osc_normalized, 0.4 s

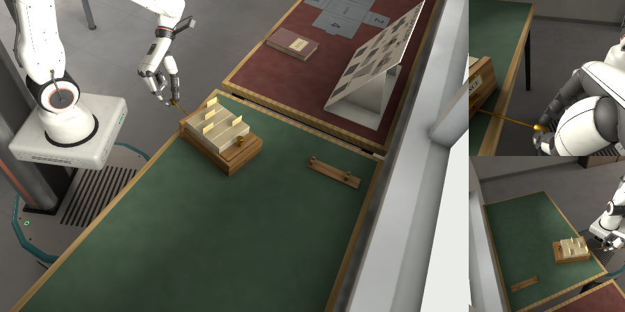R 380 111 786, 39 -29 -87, -62 -79 -1, 1, tips 21 51 176, 22 83 178, 10 64 89, -14 61 79, -31 60 72. Base. Camera 635 -710 1567, -2 62 -79, 99 11 7

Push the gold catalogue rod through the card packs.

[0.289, -0.228, -0.008, -0.005, 0.006, 0.003, 0.99, 0.000, 0.000, 0.000, 0.000, 0.000, 0.000, 0.000, 0.000, 0.000, 0.000, 0.000, 0.000, 0.000, 0.000, 0.000, 0.000, 0.000, 0.000]
